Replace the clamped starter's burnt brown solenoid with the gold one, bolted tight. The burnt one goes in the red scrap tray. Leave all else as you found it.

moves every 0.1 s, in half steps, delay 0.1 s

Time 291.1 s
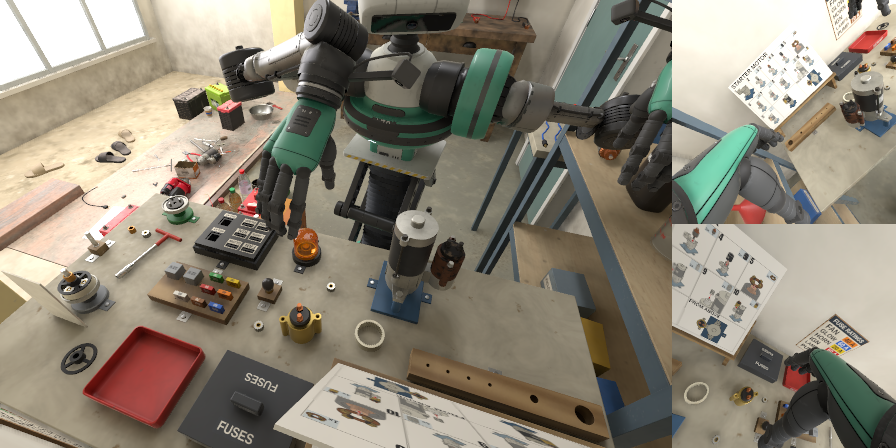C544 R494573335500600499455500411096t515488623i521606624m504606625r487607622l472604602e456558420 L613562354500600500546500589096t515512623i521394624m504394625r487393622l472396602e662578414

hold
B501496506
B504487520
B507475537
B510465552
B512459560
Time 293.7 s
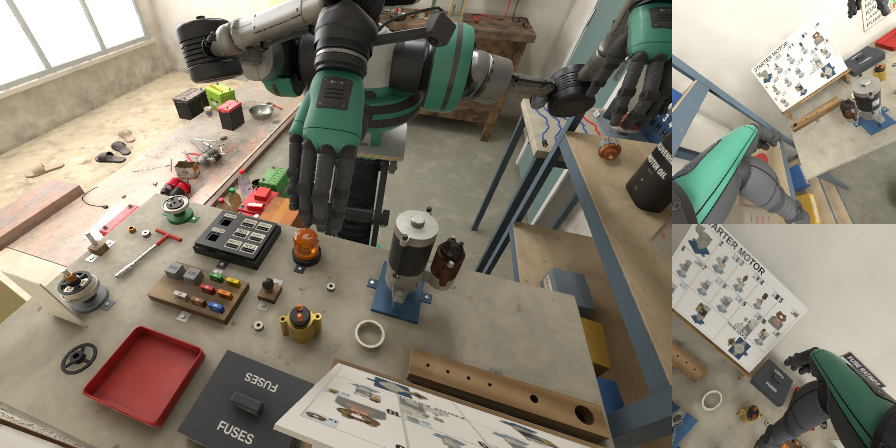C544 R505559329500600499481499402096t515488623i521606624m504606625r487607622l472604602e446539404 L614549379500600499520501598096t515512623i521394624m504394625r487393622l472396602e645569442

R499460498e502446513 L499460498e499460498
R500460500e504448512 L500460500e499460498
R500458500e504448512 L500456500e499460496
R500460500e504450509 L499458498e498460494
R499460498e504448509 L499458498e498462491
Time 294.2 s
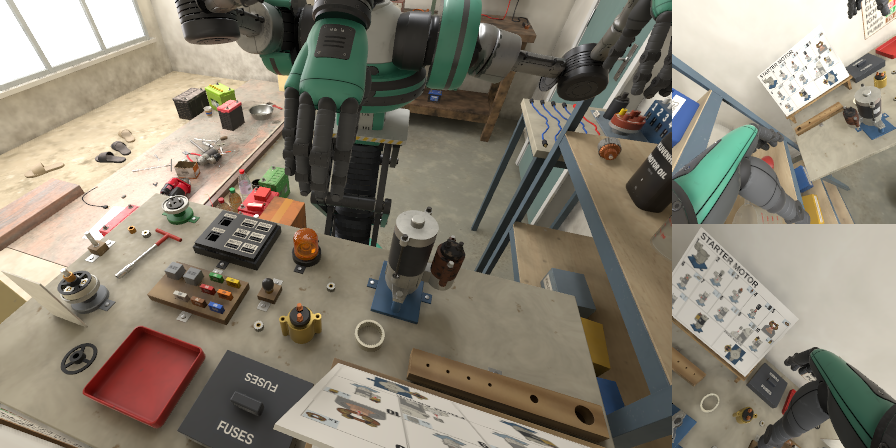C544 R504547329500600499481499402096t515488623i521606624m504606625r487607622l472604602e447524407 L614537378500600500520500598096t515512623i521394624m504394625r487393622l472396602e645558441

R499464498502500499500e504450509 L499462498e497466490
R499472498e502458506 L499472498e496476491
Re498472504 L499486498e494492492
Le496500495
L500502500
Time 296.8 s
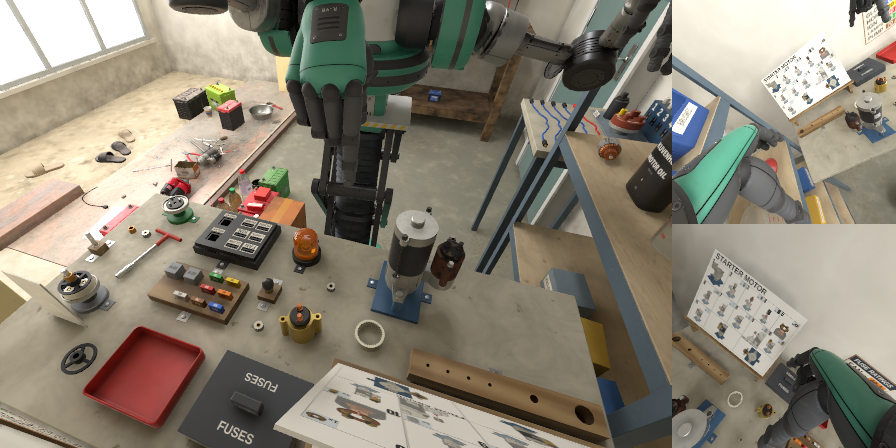C544 R509546331522597509486512402072t515488623i515606624m506544574r490540566l478539560e442517410 L614531378500600499520501598096t515512623i521394624m504394625r487393622l472396602e644554439

R523506523516498455500e464512509
R524502525518500451500e463516511
R522492526522502446500e463518511
R521482524524504442500e459520516
R514472522524508436500e456518518
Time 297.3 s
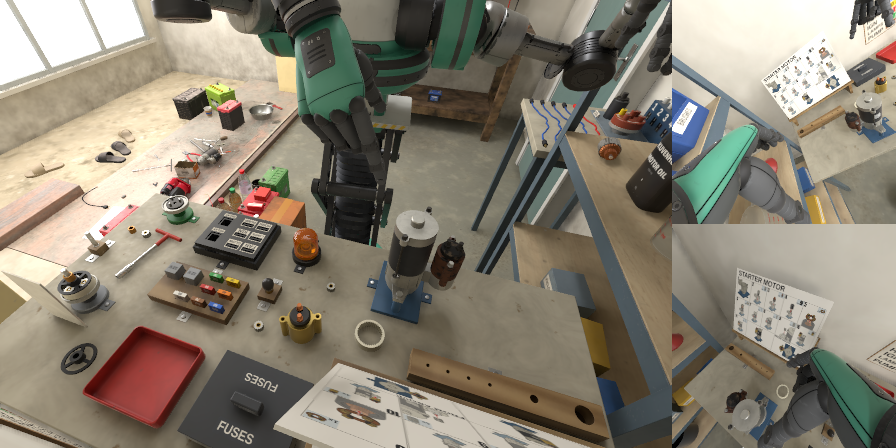C544 R517545338562575524496533406072t515488623i515606624m506544574r490540566l478539560e432522413 L614531378500600499520501598096t515512623i521394624m504394625r487393622l472396602e644554439

R506464518526512432500e454522519
R497452512530516430500e452520526
R484444505533522427500e452522529
R468438494536526425500e451528532
R450436483539530423500e453528533 Le500500500
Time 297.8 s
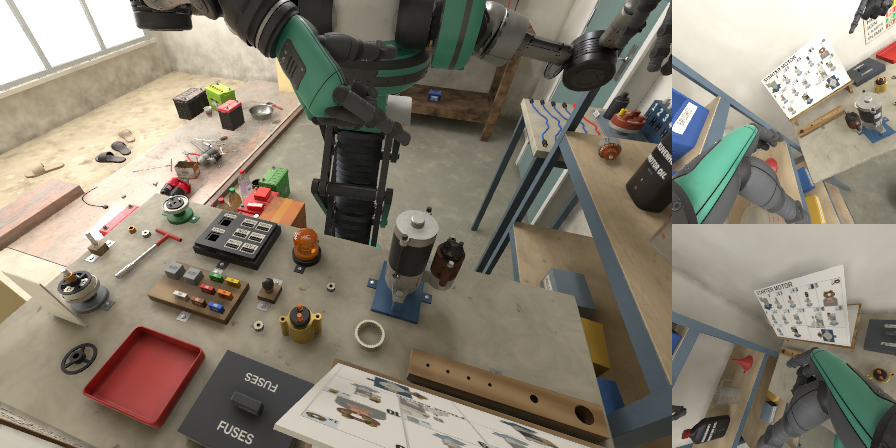C544 R518531341596515524511555417072t515488623i515606624m506544574r490540566l478539560e419528420 L614531378500600500520500598096t515512623i521394624m504394625r487393622l472396602e644554439

R431438472542534423500e453526538
R411454462546538425500e455526539 L500500500502500499500
R391462455548542424500e457524543 L500498500
R373486451553544425500e456530548
R360500451556546425500e458522554
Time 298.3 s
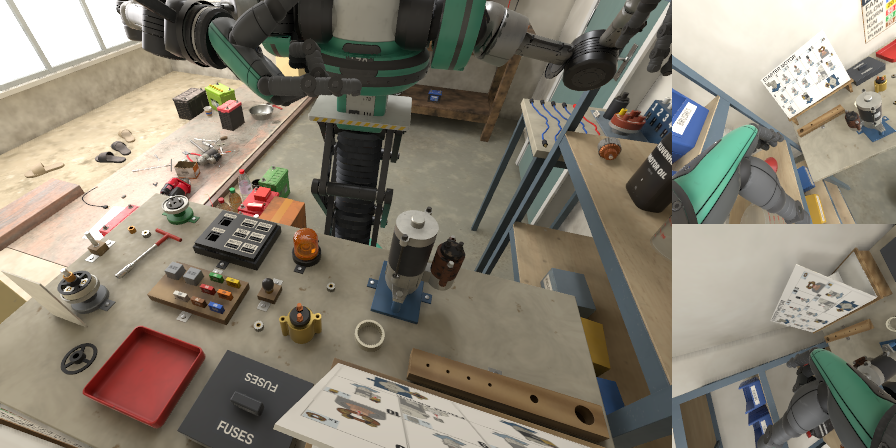C544 R494515330582447481531571437072t515488623i515606624m506544574r490540566l478539560e407534432 L614531378500600500520500598096t515512623i521394624m504394625r487393622l472396602e644553439

R351534455560548427500e463526553
R345552464561550431500e465518557
R346584479565548433500e468518557
R351606495568548434500e470518560
R362622514570546437500e475516559
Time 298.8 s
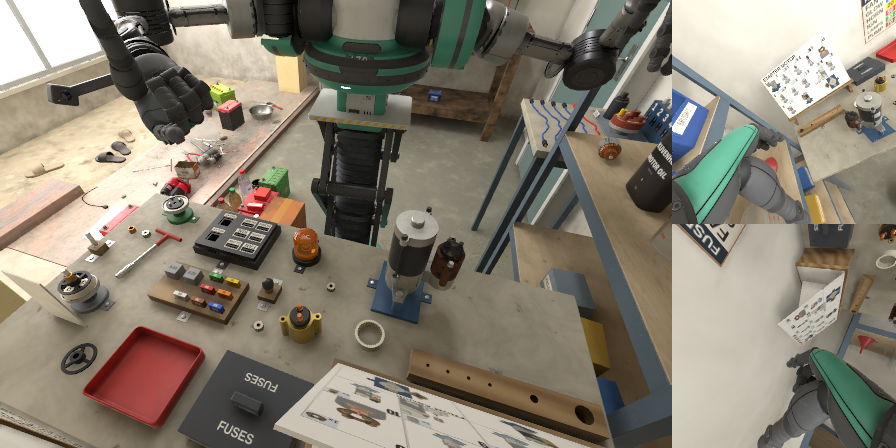C544 R451530319519442420556573460072t515488623i515606624m506544574r490540566l478539560e398539447 L614531378500600500520500598096t515512623i521394624m504394625r487393622l472396602e644553439

R378634535570544440500e477512563
R393640554569542442500e482508556
R392634567567544446500e485506556
R390624576563544450500e488506554
R392610582559542453500e491506552
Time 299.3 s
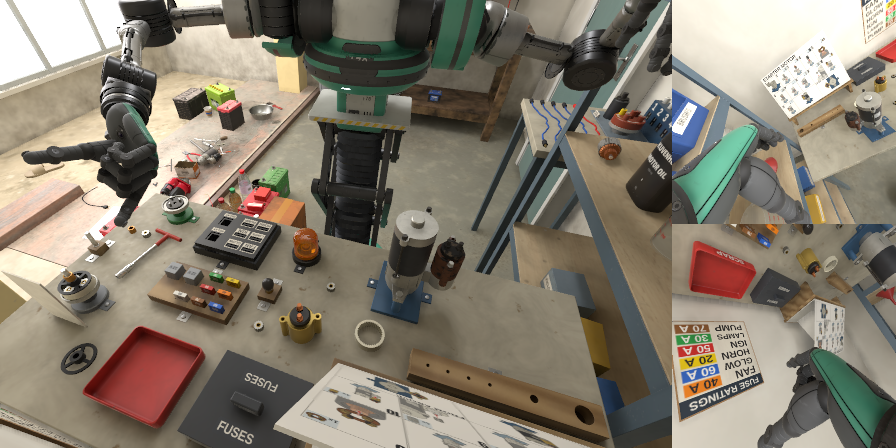C544 R417569331465506407578557474072t515488623i515606624m506544574r490540566l478539560e393541463 L614531378500600500520500598096t515512623i521394624m504394625r487393622l472396602e644553439

R405598590556538455500e493504548
R424584595550534457500e495496546
R442572596546530458500
R458554594541526459500
R472542589537522459500
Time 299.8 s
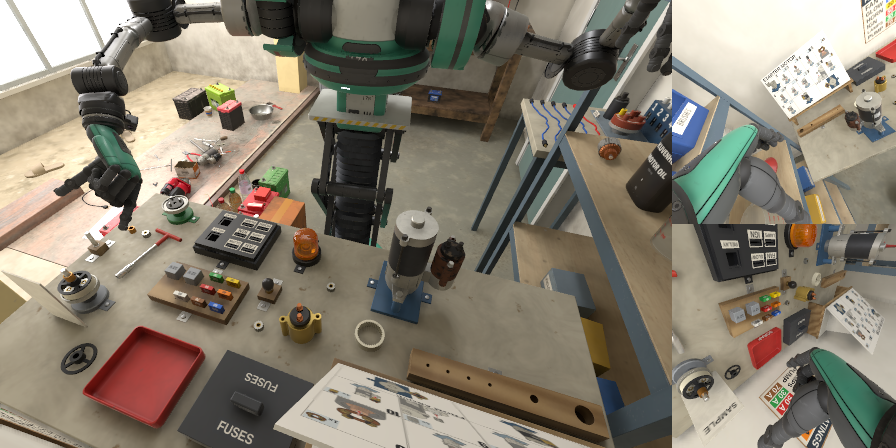C544 R395594358454563437589535470072t515488623i515606624m506544574r490540566l478539560e392541476 L614531378500600500520500598096t515512623i521394624m504394625r487393622l472396602e644553439

R482532582533518460500
R490520573528514464500
R496512564523512467500
R498506554518510471500
R501502547515508474500
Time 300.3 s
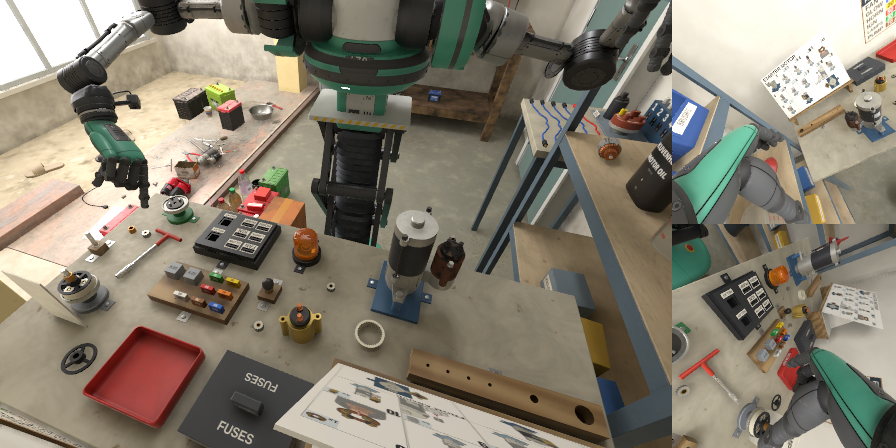C544 R393602379472589463592513463072t515488623i515606624m506544574r490540566l478539560e392540485 L614531378500600500520500598096t515512623i521394624m504394625r487393622l472396602e644553439

R502498539513508478500
R503496530510506483500
R501496522508504487500
R501498514506502491500
R500498507
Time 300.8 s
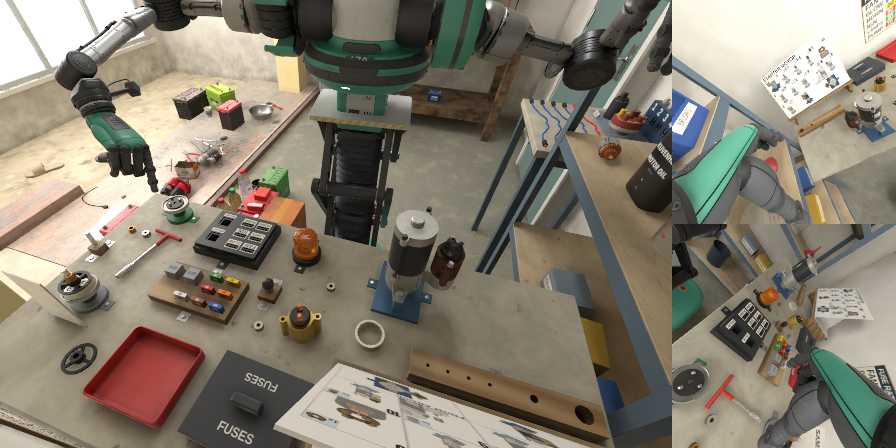C544 R394601389487595473591501459072t515488623i515606624m506544574r490540566l478539560e393539488 L614531378500600500520500598096t515512623i521394624m504394625r487393622l472396602e644553439

hold
hold
R500550500 L473558498509500498500
R500600500499500498500 L445616497519500496500e494544522
R499624498 L434640495525500496500e495542534
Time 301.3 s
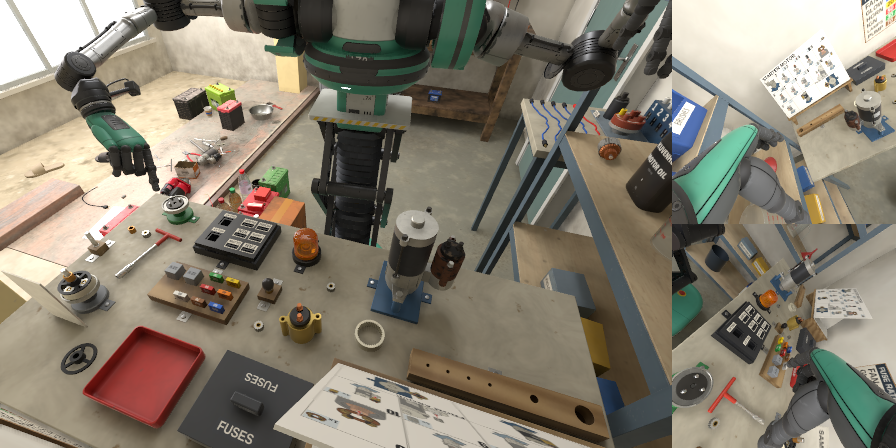C544 R394608389488596474591500459072t515488623i515606624m506544574r490540566l478539560e392540486 L610539378501600504520495598096t515512623i521394624m504394625r487393622l472396602e643558441

R497614500 L434638495525500496500
R498570501 L435636497524500495500
L439638499524500495500
R501500502 L448640504520500497500
L458642511519500498500
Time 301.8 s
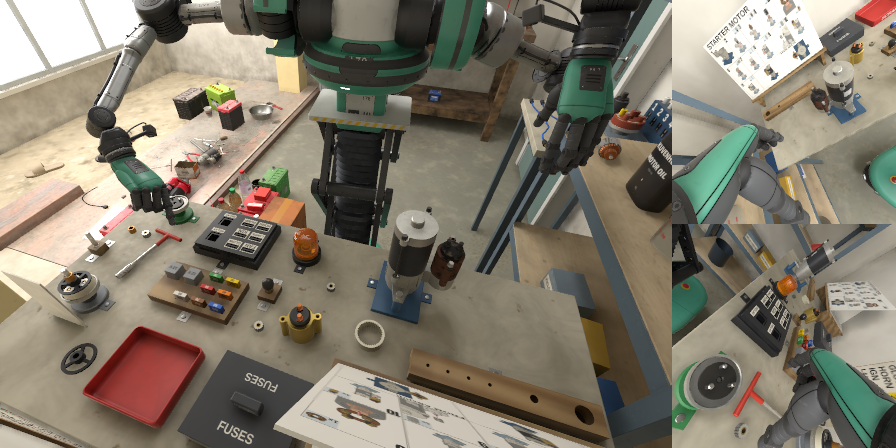C544 R394627389489596473591499459072t515488623i515606624m506544574r490540566l478539560e392543482 L593577378506596527519472594096t515512623i521394624m504394625r487393622l472396602e643562446

L474644519515500496500e499512528
L489644526510500497500e493526540
L500646533509500498500e489538551
L506646538509500498500e488530547
L509646538509500498500e492520539
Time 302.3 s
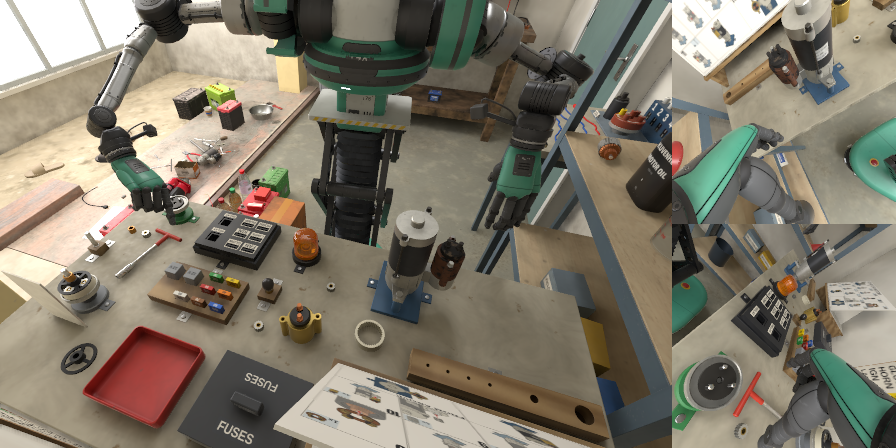C544 R394627389488596473591499459072t515488623i515606624m506544574r490540566l478539560e392543482 L589616385508591540518459590096t515512623i521394624m504394625r487393622l472396602e641568456

L509646538507500500500e492516526
L510646540506500498500
L513644543505500496500
L513642548
L514640552500500500500
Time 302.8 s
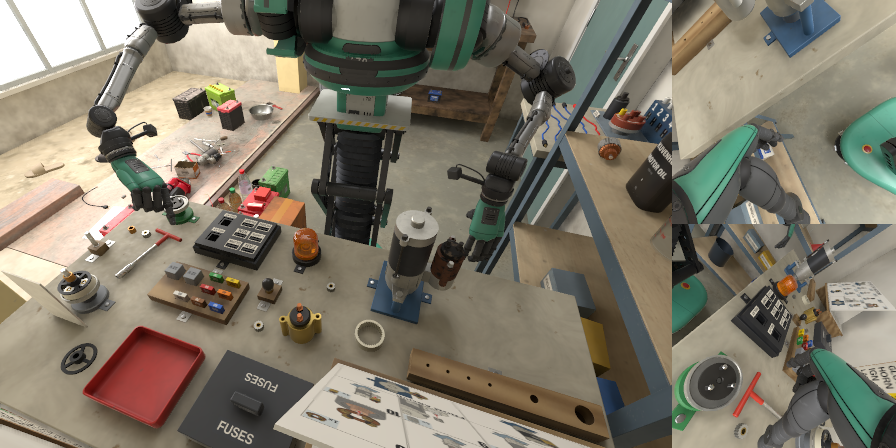C544 R394627389488596473591499459072t515488623i515606624m506544574r490540566l478539560e392543482 L591655396510588546517453586096t515512623i521394624m504394625r487393622l472396602e637575461

L517640555
L517638555
L517638555
L517638555
L513634560
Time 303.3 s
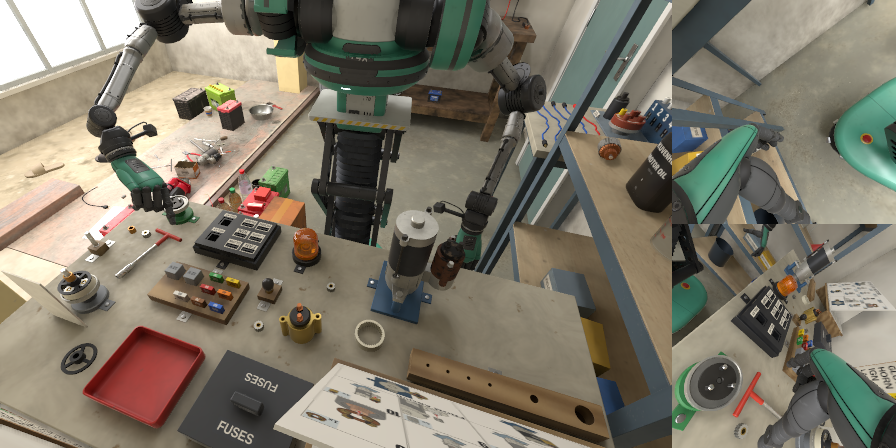C544 R394627389488596473591499459072t515488623i515606624m506544574r490540566l478539560e392543482 L596693410509588547517452586096t515512623i521394624m504394625r487393622l472396602e626588468

L508628567
L498622577
L492616586
L487612595499502498500
L484602592
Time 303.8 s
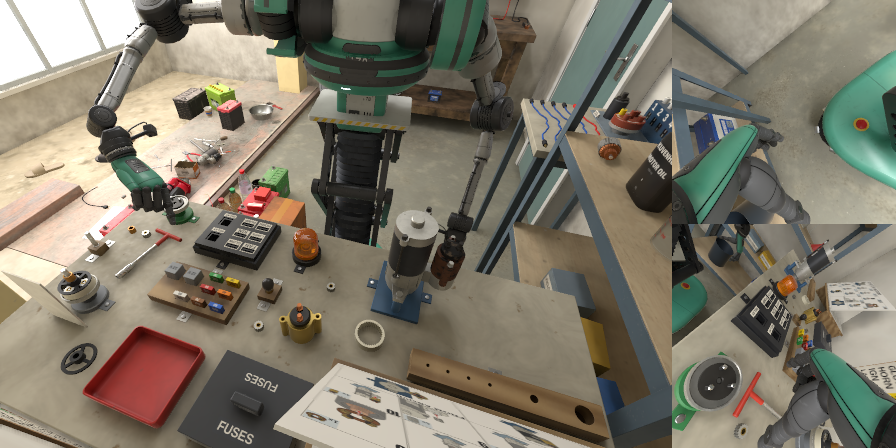C544 R394627389488596473591499459072t515488623i515606624m506544574r490540566l478539560e392543482 L596727431509588547517452586096t515512623i521394624m504394625r487393622l472396602e609602469

L489562558
hold
hold
L501500502
L501500502
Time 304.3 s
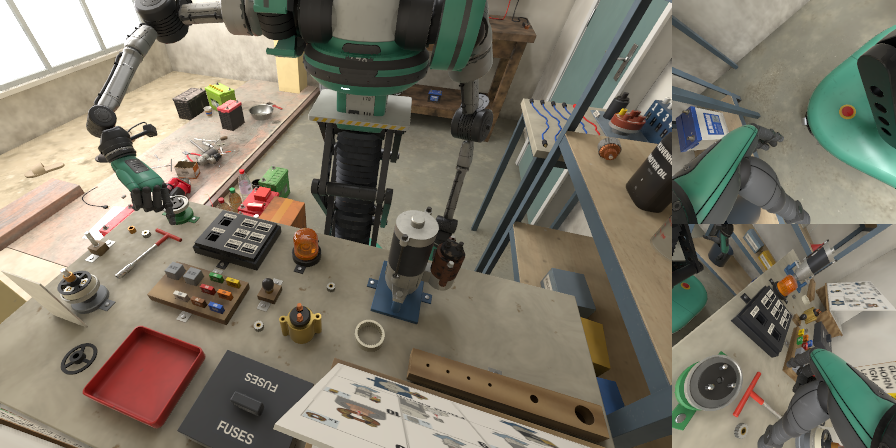C544 R394627389488596473591499459072t515488623i515606624m506544574r490540566l478539560e392543482 L594738441510588546517453586096t515512623i521394624m504394625r487393622l472396602e602605467

hold
hold
R504530502t500501500i500499500
R506562505500502500500t500510503i500490503m501500499r500500498l501500499
R506572505t500502500i500499500m501500500r500500499l501500500
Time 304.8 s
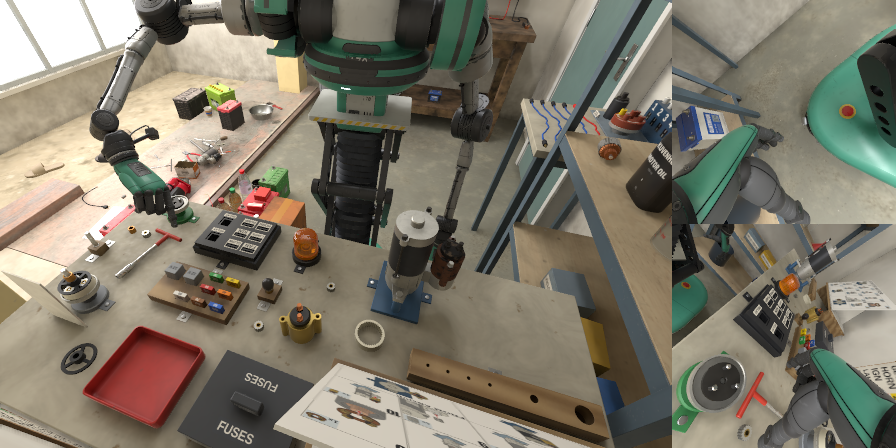C544 R395634390489596473591499458068t515490624i515603625m506544574r490540566l479539560e392545480 L594738441510588546517453586096t515512623i521394624m504394625r487393622l472396602e602605467

R504564505t500501500i499500500
R502546503t500498499i500503499r500500501
R501528502i500501500
hold
R503502500
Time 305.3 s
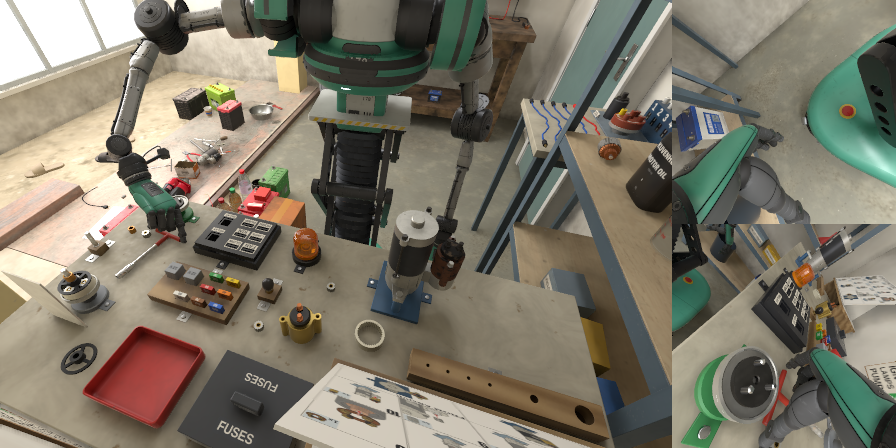C544 R396645390488596473591499458068t515491624i515603625m507544574r490540566l479539560e392549476 L594738441510588546517453586096t515512623i521394624m504394625r487393622l472396602e603605467

hold
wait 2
R500502500
R500504500
R500504500
R498504501
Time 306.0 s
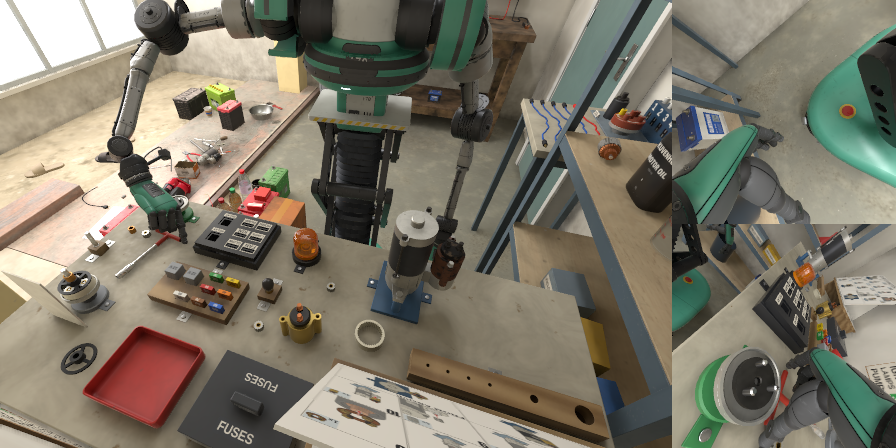C544 R396645390488596473591499458068t515491624i515603625m507544574r490540566l479539560e392549475 L594738441510588546517453586096t515512623i521394624m504394625r487393622l472396602e603605467

R498506501
R500506500501500502500
R500498500500500500500
R500498500500500500500
hold
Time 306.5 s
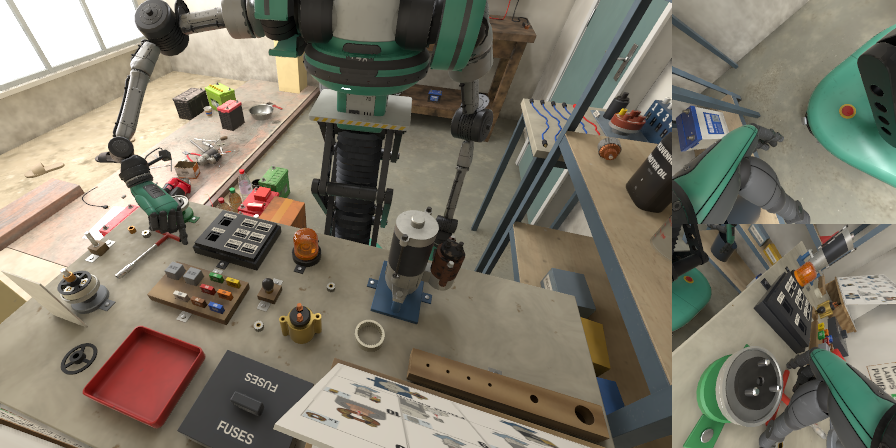C544 R396645391488596473591499458068t515491623i515603625m507544574r490540566l479539560e392549476 L594738441510588546517453586096t515512623i521394624m504394625r487393622l472396602e603605467

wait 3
Rt500503501i500498501
Rt500506501i500495501
R500502500
Ri500494500
Ri500494500
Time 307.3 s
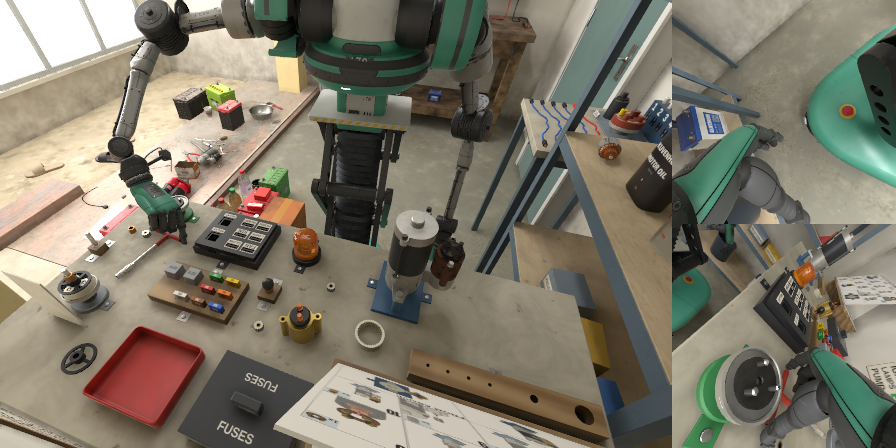C544 R396645390488596473591499458062t515495624i515601625m507544574r490540566l479539560e392549475 L594738441510588546517453586096t515512623i521394624m504394625r487393622l472396602e602605467

Ri500493500
Rt500495500i500492501
Ri501492501
R497504500i501492501
hold
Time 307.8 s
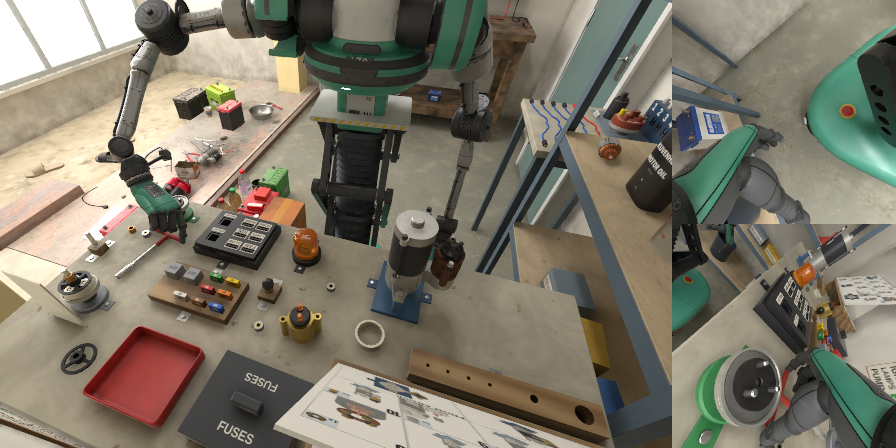C544 R396645390488596473591499458063t515491624i514595625m507544574r490540566l479539560e392549475 L594738441510588546517453586096t515512623i521394624m504394625r487393622l472396602e603605467

hold
Ri501493500
hold
Ri501493500
Ri501492501
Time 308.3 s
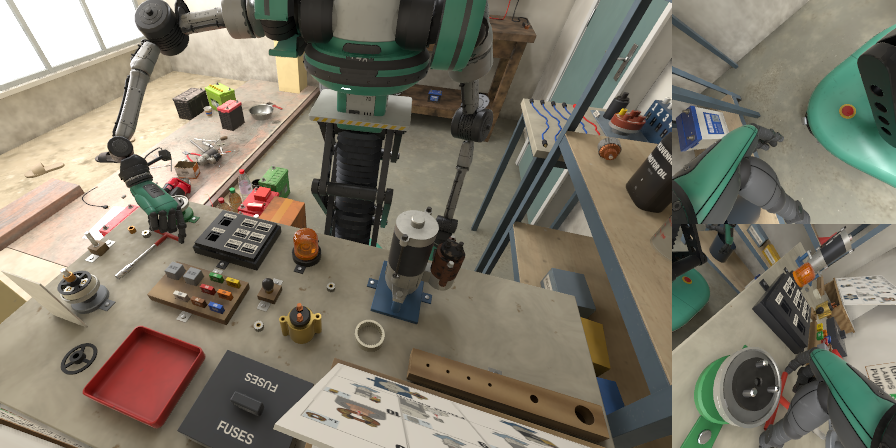C544 R396645390489596473591499458061t515491624i514591624m507544574r490540566l479539560e392549475 L594738441510588546517453586096t515512623i521394624m504394625r487393622l472396602e602605467

Ri501492501
Ri501492501
Rt500508502r500500499
Rt501516503i502486501m500500497r500500497l500500498
Rt501522503i502479499
Rt500519502m500500497r500500497l501500497
Ri502479499m500500497r500500497
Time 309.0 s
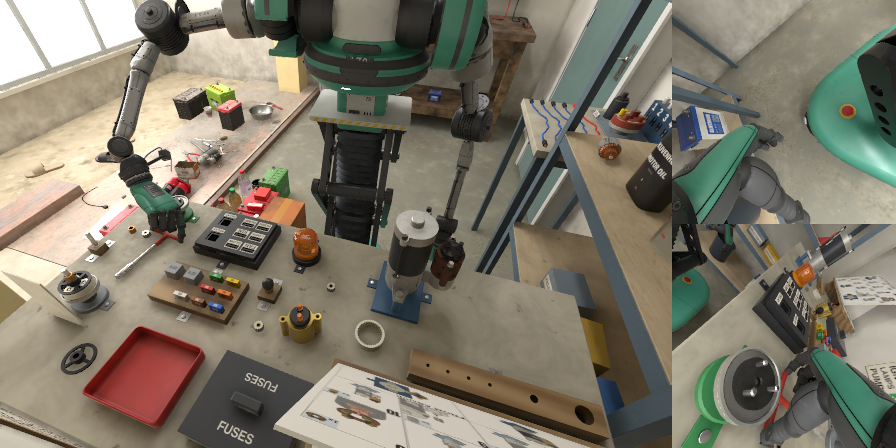C544 R396645390489596473591499458057t515495625i514590625m507544571r490540563l479539557e392549475 L594738441510588546517453586096t515512623i521394624m504394625r487393622l472396602e602605467

Rt500517502m500500497r500500497l501500497
Rm500500497r500500497
hold
Rm500500497r500501497l500500498
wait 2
R497474500498502504500t500516502i502480499m500500497r500501498l500501498
R495442496495502506500t500514502i502482500
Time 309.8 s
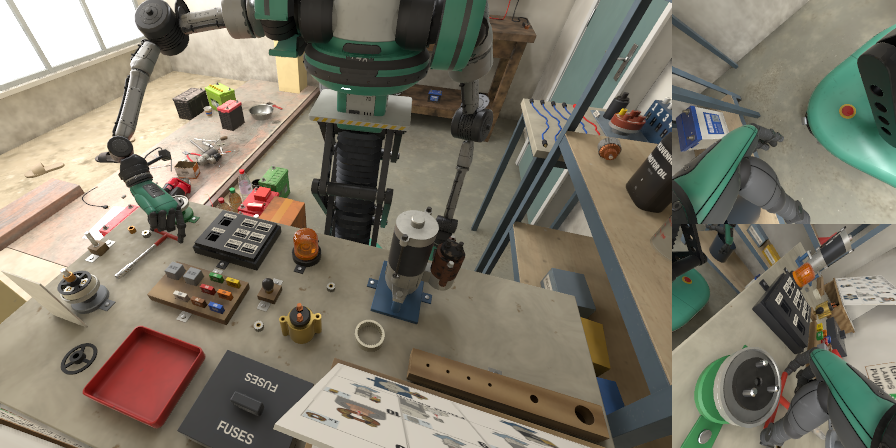C544 R396645390488596473591499458057t515495625i514589625m507544566r490540558l479539553e392548477 L594738441510588546517453586096t515512623i521394624m504394625r487393622l472396602e603605467

R494422489492502506500t500513502i501484500m500501498
R494422485491500504500t500512502i501486500r499501499l500501499
R491426479491500504500t500512502
R488430474491500504500t500511502i500487500r500502499
R485434466491500504500l500501500
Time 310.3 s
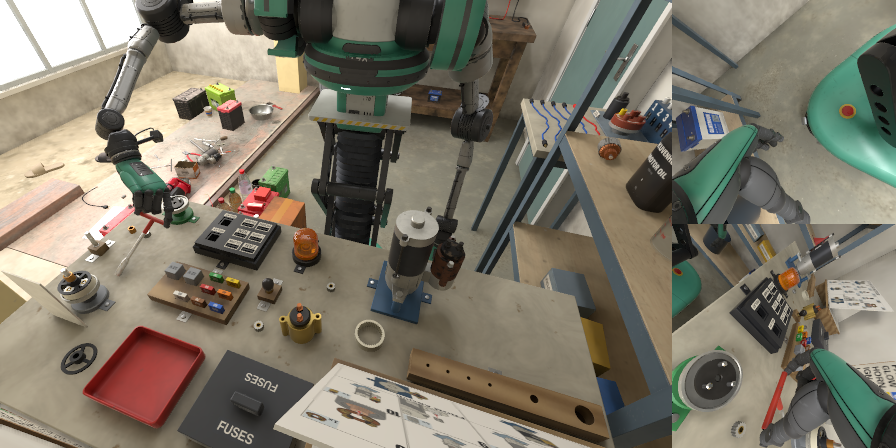C544 R394625386483592466590500457058t515494624i515589625m507545563r490542556l478541551e392542484 L594738441510588546517453586096t515512623i521394624m504394625r487393622l472396602e603605467

R484438462488500504500i501488500r500501500
R480444457488500504500
R480448457491500504500t501510501i501492500
R491446479492500503500t500507499i500494499
R501442504t500492498i499499500m499499511r500497510l501497509
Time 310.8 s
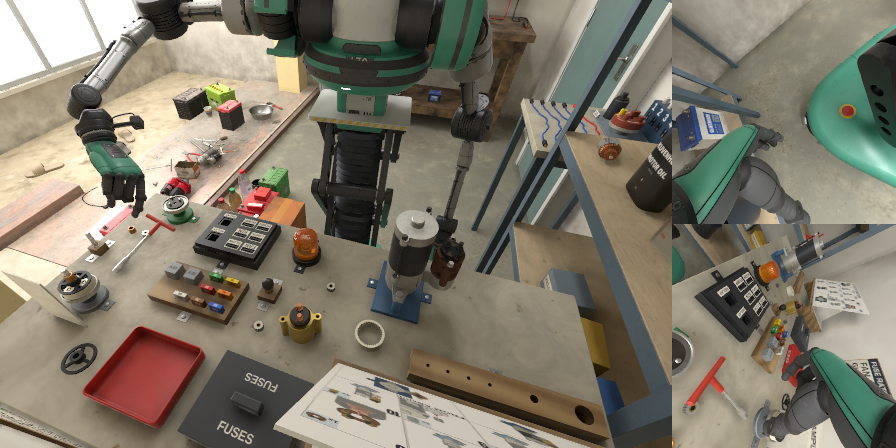C544 R389610376480588457590500457039t515506626i516576625m507545563r490543556l478542551e392542482 L594738441510588546517453586096t515512623i521394624m504394625r487393622l472396602e603605467

R505460514t500494498i499496500
Rt500499499
R500500500t500503499i500496500
Rt500505500i500496500
R500500500t500506500i500496500
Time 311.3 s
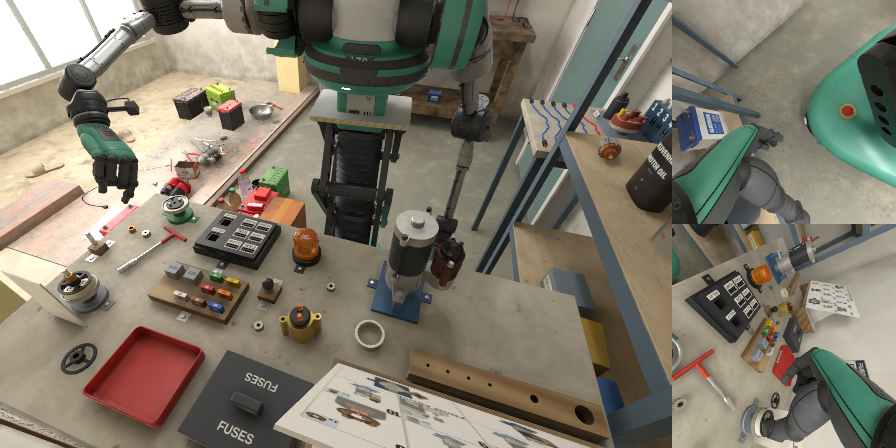C544 R389603377479587456590500457038t515505624i515571625m506543574r490540566l479539560e392540485 L594738441510588546517453586096t515512623i521394624m504394625r487393622l472396602e603605467

Rt500507500i500496500
Rt500506500i500496500
Rt500506500i500496500
Rt500506500i500495500
Rt500506500i500495500
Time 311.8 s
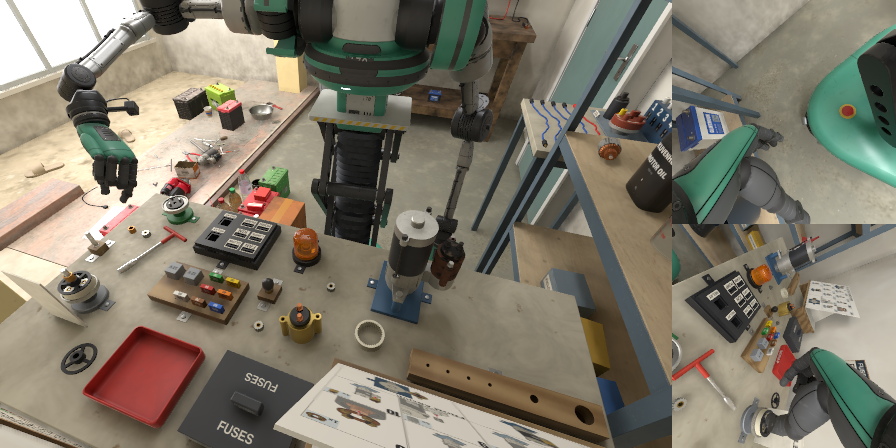C544 R389603377479587456590500457026t515513624i515566625m506544574r490540566l479539560e392540485 L594738441510588546517453586096t515512623i521394624m504394625r487393622l472396602e603605467

Rt500506500i500495500
Rt499505500i500495500
Rt499505500i500495500
Rt500505500i501495500
Rt500506500i500495500
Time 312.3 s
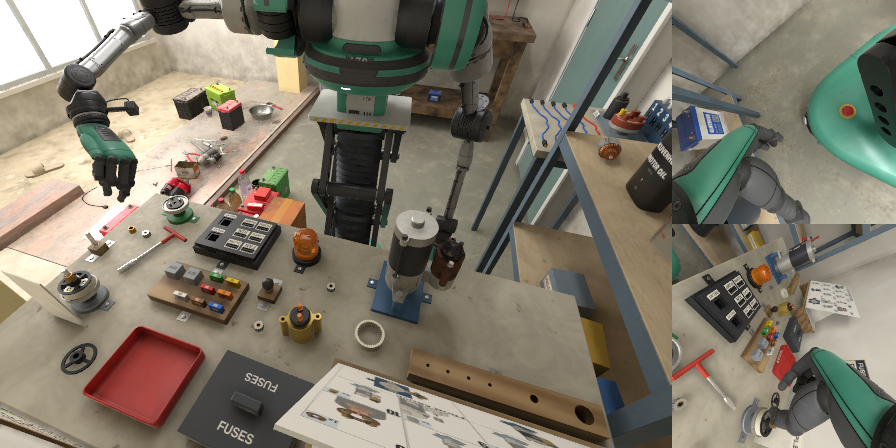C544 R389603377479587456590500457014t515522624i516558626m506544574r490540566l479539560e392540485 L594738441510588546517453586096t515512623i521394624m504394625r487393622l472396602e603605467

Rt500506500i500495500
Rt500506500i501495500
Rt500506500
Rt500506500
Rt500505500
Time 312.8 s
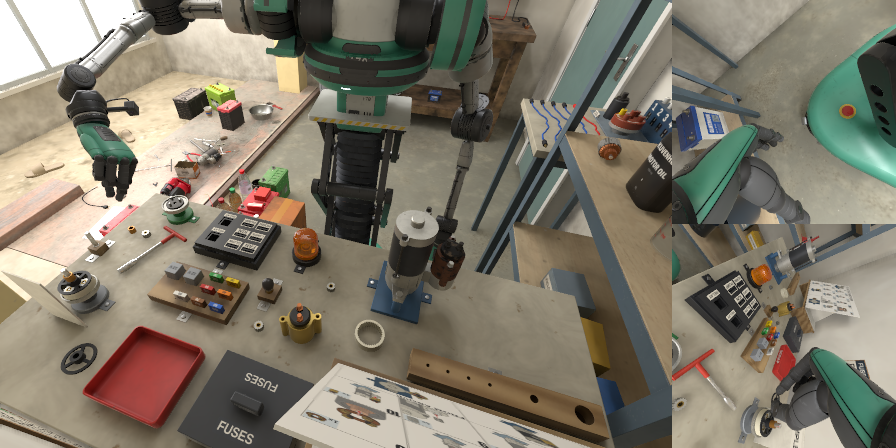C544 R389603377479587456590500457002t515530624i517551626m506544574r490540566l479539560e392540485 L594738441510588546517453586096t515512623i521394624m504394625r487393622l472396602e603605467

R501502502502500499500t500502500i499509500
R505512506506502498500t500494500i497519501
R508522511511504494500t500488500i498520500
R510524513512504493500t500484500i499519500
R510524513512504493500t500482500i500517499
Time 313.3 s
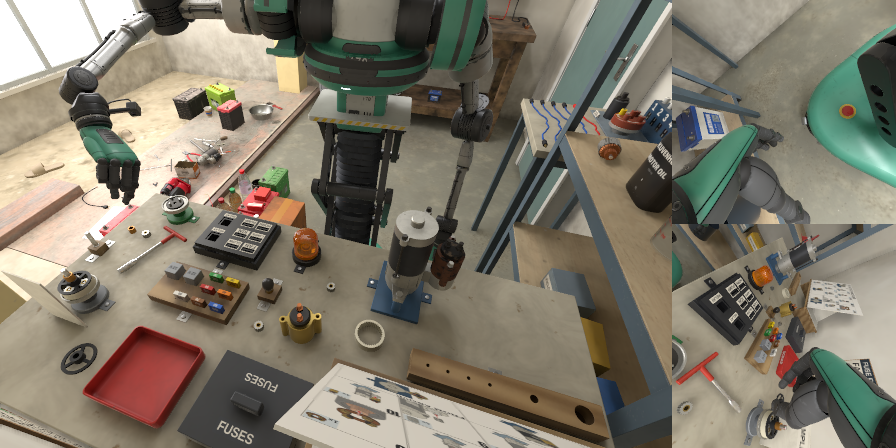C544 R391606379481590461589499455016t515526625i515569626m506544574r490540566l479539560e392541485 L594738441510588546517453586096t515512623i521394624m504394625r487393622l472396602e603605467

R510524513512504493500t500482500i500517500
R510526513512502493500t500482500i500517500
R510526513512502493500t500482500i500517500
R511524514512504493500t500482499i500517498
R511524514512504493500t500488498
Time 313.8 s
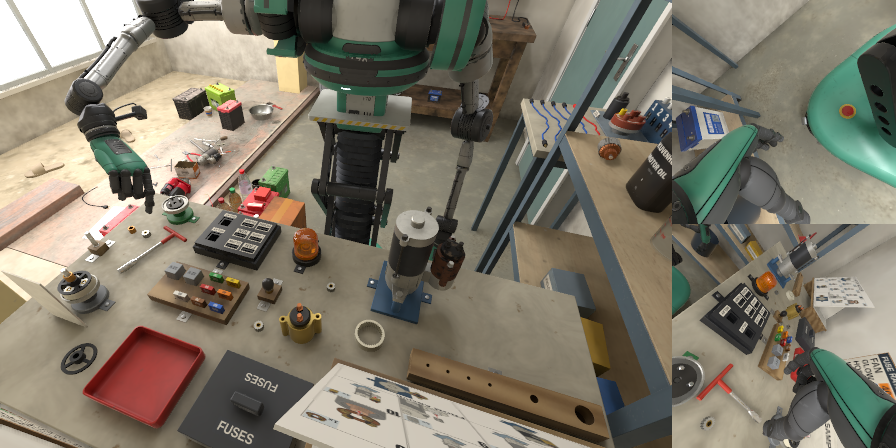C544 R393613383486595472588499452059t515497625i515597626m506544574r490540566l479539560e392542483 L594738441510588546517453586096t515512623i521394624m504394625r487393622l472396602e602605467

R510524513512504493500i500506498
R507524512512504493500
R508524514512504493500
R510526513512502493500
R510526513512502493500
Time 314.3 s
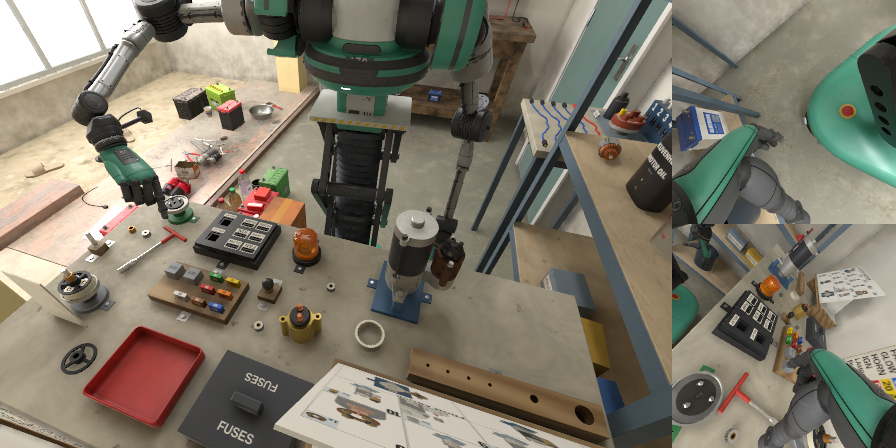C544 R396620387491598484586499449071t515488623i515604624m506544574r490540566l479539560e392543480 L594738441510588546517453586096t515512623i521394624m504394625r487393622l472396602e603605467

R510524513512504493500
R510524513512504493500
R510526513512504493500
R508522511511504494500
R505512506
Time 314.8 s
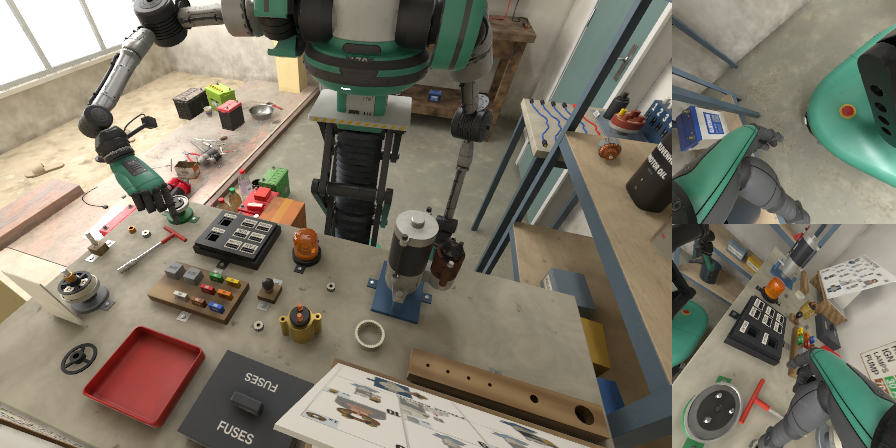C544 R399627391497600496584500446071t515488623i515604624m506544574r490540566l479539560e392545478 L594738441510588546517453586096t515512623i521394624m504394625r487393622l472396602e603605467

hold
hold
hold
hold
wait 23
R500532500t500502501i500499501
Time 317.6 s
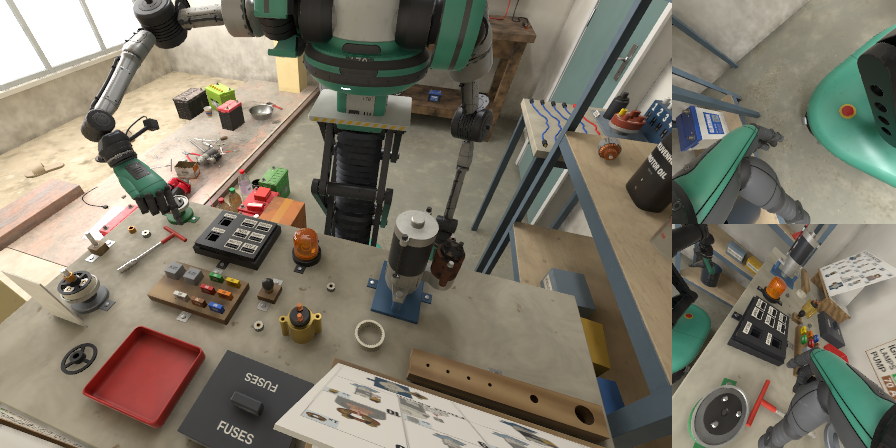C544 R399628392498600497584500446071t515488623i515604624m506544574r490540566l479539560e392545478 L594738441510588546517453586096t515512623i521394624m504394625r487393622l472396602e602605467

R500562500
R498570501
R497560500
R499542498
R500524500
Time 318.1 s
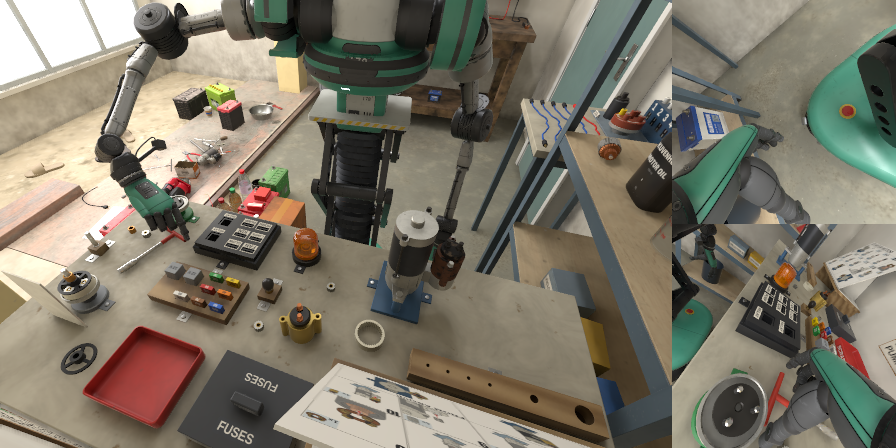C544 R399643392498600497584500446068t515490624i515603624m506544574r490540566l479539560e393551472 L594738441510588546517453586096t515512623i521394624m504394625r487393622l472396602e602605467

R501510502
hold
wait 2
R499500498
R500502500
R500504500
